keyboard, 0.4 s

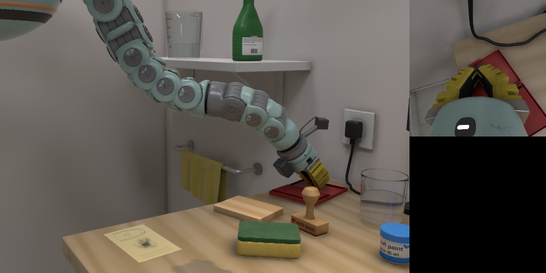R 257 290 967, 61 76 25, 40 -1 -92, 0. Camera 309, 0 19 98, 100 0 0

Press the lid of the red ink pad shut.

> a7 w6 q5
